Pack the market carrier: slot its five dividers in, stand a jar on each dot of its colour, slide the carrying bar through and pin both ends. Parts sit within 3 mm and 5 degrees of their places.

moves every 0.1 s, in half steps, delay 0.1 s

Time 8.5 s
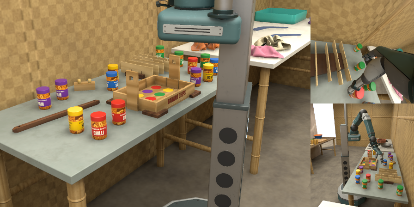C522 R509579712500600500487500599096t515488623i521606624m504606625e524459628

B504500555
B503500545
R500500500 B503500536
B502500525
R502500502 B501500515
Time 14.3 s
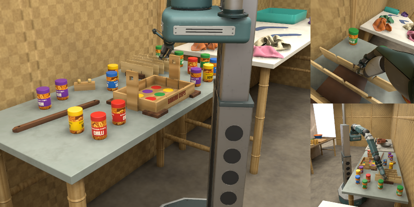C522 R507625739455588515552512585000t516539625i521552622m504553625e524516641

hold
hold
R500480500
R500458500
R502440500
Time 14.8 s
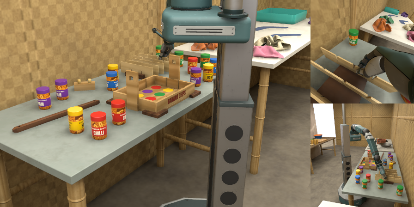C522 R507621739455588515552512585000t516539625i521552622m508552623e524511641

R502434500
R500430500
R498430500
R498430500
R498432500
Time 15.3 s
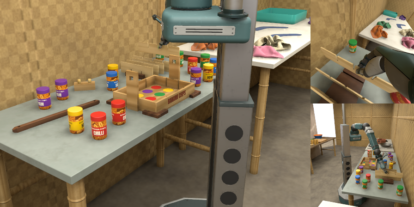C522 R507604739455588515552512585000t516539625i521552622m508552623e524497641

R500432498
R500432498
R500432500
R498434500
R498442500
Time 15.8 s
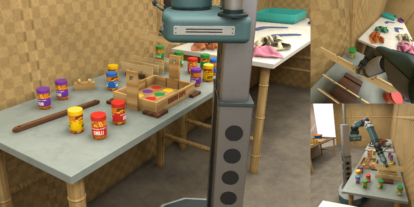C522 R508585738455588515552512585000t516539625i521552622m508552623e524480637

R498456500
R500476500
hold
hold
R498500500
hold
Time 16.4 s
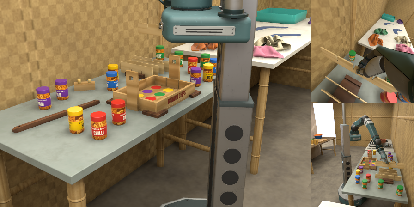C522 R507579738455588515552512585000t516539625i521552622m508552623e524476635

hold
hold
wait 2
R501516482
R504534463
R506552448
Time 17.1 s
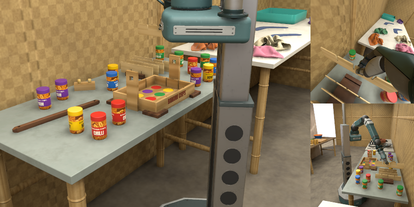C522 R508582735455588515552512585000t516539625i521552622m508552623e524475635

R507560440
R506552448
R504536463
R503520479
hold
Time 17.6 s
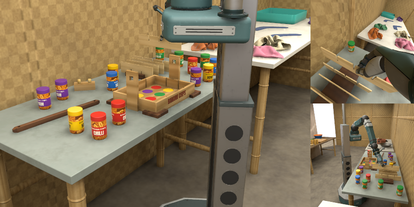C522 R509594724455588515552512585000t516539625i521552622m508552623e525476635

hold
hold
B498500504
B493500514
B485500529
R500498500 B477499543
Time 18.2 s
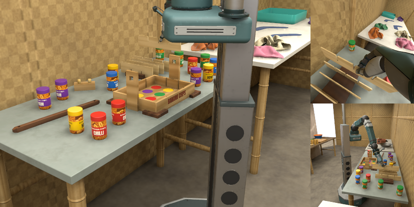C522 R506594722455588514550512586000t516539625i521552622m508552623e524476634

B470499556
R500500498 B465498564
R500500498 B462498571
B461497574
B461497573
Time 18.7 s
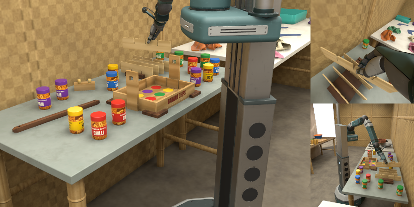C522 R487594710453588503529512595000t516539625i521552622m508552623e524476628

R498500500 B463497569
B466498562
B472498552
B478499540
R498500499 B486499526
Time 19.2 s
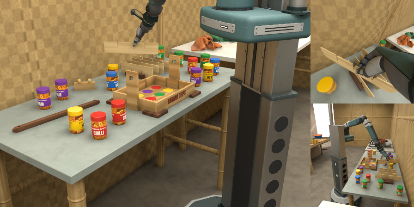C522 R471593693453588492506512599000t516539625i521552622m508552623e526476622

R499500502 B493499512
R501500503500502500500 B496499505
B491499506
B483499512
B475499516
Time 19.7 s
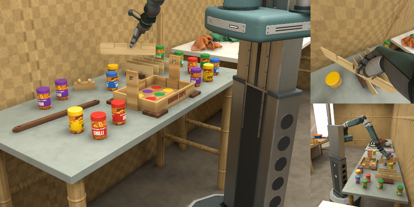C522 R469594690453588490502512599000t516539625i521552622m508552623e528476622

B468499519
R500500500500500500500 B461499522
R498500499 B455499527
B450498532
B444498537
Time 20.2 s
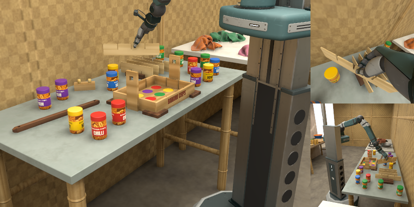C522 R475594688454588486493513599000t516539625i521552622m508552623e541476626

B439498539
B436497541
B433497545
R499500497 B430497545
B428497546
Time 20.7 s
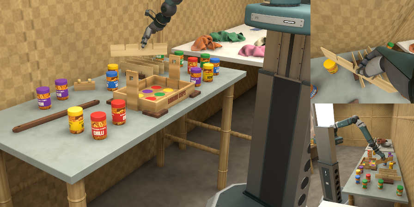C522 R486594686457588479478513597000t516539625i521552622m508552623e562476636

B427497548
B427497548
B427496548
B429496547
B432497544
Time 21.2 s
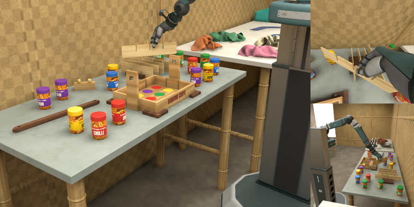C522 R499594686462588471460513591000t516539625i521552622m508552623e582476650

B435497541
B438497540
B442498537
B448498532
B454498529
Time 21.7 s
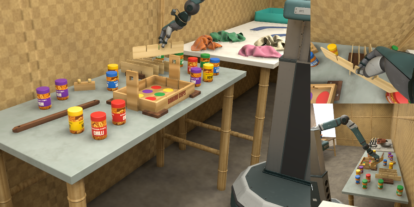C522 R510594689467588466447513584000t516539625i521552622m508552623e597476665

B460499525
B466499519
B473499515
R498500501 B480499511
B488500505
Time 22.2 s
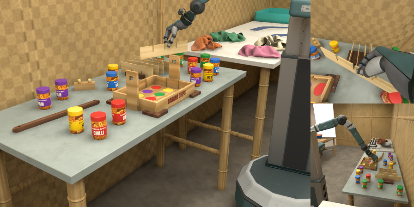C522 R516594690470588463440513579000t516539625i521552622m508552623e604476674

hold
hold
R501498497
hold
hold
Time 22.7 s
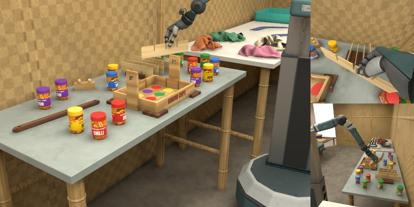C522 R517594692470588463440513579000t516539625i521552622m508552623e605476675

hold
hold
hold
R500500500
hold
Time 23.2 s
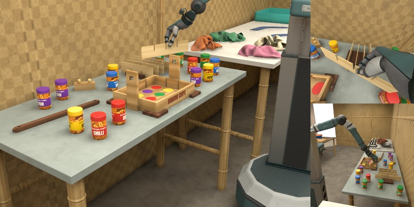C522 R516594691470588463439513578000t516539625i521552622m508552623e604476675

hold
R480500486500496500500
R458502471500494500500
R438502455500490500500
R425504441500488500500
R423504429501486502500
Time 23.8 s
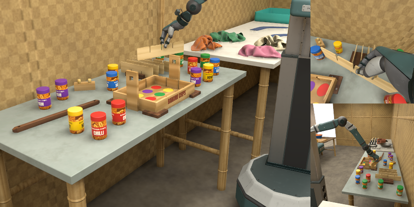C522 R507594684472588461435513575000t516539625i521552622m508552623e601483670

R428504421499486503500
R439504413499486503500
R451504406501486502500
R470504398501484502500
R486504393500484500500
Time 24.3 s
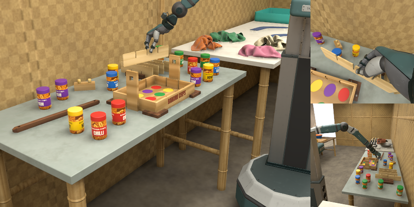C522 R490595662477588458425512565000t516539625i521552622m508552623e597495659

R501504392498484501500
R514506394499484503500
R522514400499486503500
R525524410500486500500
R522542433500490500500
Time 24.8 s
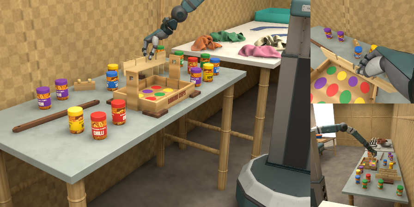C522 R493598634482588455417511554000t516539625i521552622m508552623e596495648

R513558458500494500500
R507558480
R502544492
R501524497
hold
